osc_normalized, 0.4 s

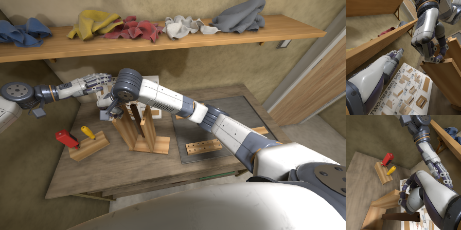R 486 144 325, 7 6 -100, 53 84 9, 0, tips 18 36 106, 19 54 108, 6 45 65, -10 42 58, -21 41 52. L 591 204 349, 23 -48 -85, -33 78 -53, 29, tips 56 -104 74, 27 -144 97, 4 -153 102, -18 -145 97, -40 -123 85. Base. Head -14 52. Camera 123 -19 737, 60 -15 -79, -24 -97 0

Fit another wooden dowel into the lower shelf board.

[-0.003, 0.002, -0.008, 0.000, 0.000, 0.000, 1.00, -0.004, -0.018, 0.009, -0.003, 0.014, 0.008, 0.000, 0.000, 0.000, 0.000, 0.000, 0.000, 0.000, 0.000, 0.000, 0.000, 0.000, 0.000, 0.000, 0.000, 0.000, 0.39, 0.000, 0.000, 0.000, 0.000, 0.000, 0.000, 0.000, 0.000, 0.000, 0.000, 0.000, 0.000, 0.000, 0.000, 0.000, 0.000, 0.000, 0.000, 0.000, 0.000]
